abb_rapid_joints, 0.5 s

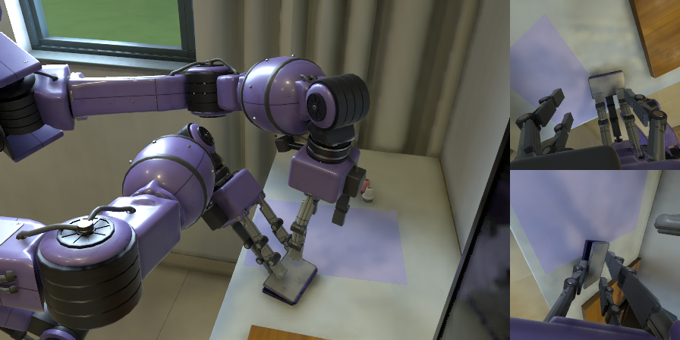R joints 128 31 -84 101 -131 102 24, 661 105 39, 67 -22 -71, 67 -22 71, 30. L joints 119 52 -54 72 84 -111 28, 717 121 100, -8 3 -100, -30 -95 0, 106. Torso joints 211. Camera 751 -469 608, -18 82 -55, 98 22 0
T_ROB_R: MoveAbsJ [128.1,30.9,-84.2,100.5,-131.2,102.2,24.0], vmax, fine, tool0;
T_ROB_R: g_MoveTo 29.8;
T_ROB_L: MoveAbsJ [118.9,52.1,-54.1,71.6,84.4,-111.2,27.8], vmax, fine, tool0;
T_ROB_L: g_MoveTo 106.4;
Set_torso [211.1];

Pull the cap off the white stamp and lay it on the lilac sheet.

T_ROB_R: MoveAbsJ [129.2,31.5,-83.3,100.1,-130.2,102.4,22.6], vmax, fine, tool0;
T_ROB_L: MoveAbsJ [121.3,60.7,-62.1,62.4,87.1,-104.2,13.3], vmax, fine, tool0;
T_ROB_L: g_MoveTo 70.4;
